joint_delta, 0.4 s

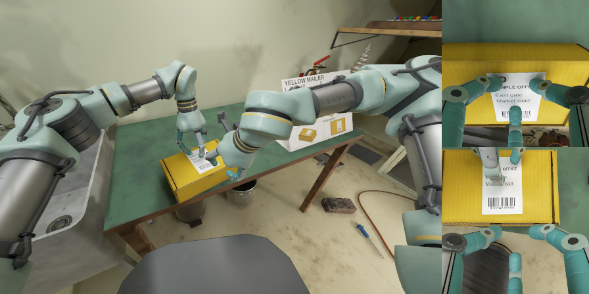R joints 113 33 -93 135 -126 91 -7, 426 -60 124, 45 21 -87, -1 -97 -25, 40, tips 0 -28 147, 24 14 147, -24 14 147. L joints 100 12 -90 68 -111 119 -16, 536 24 89, -16 -9 -98, 82 -56 -9, 41, tips 0 29 147, 25 -13 146, -24 -14 147. Torso joints 202. Base. Head -7 39. Camera 108 -11 449, 77 -9 -63, -12 -99 0

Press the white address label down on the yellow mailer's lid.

R540580493365640534314512t500493500i506503500m494504500 L506509496602431466601518t500511503i515496503m501500500 B500500500
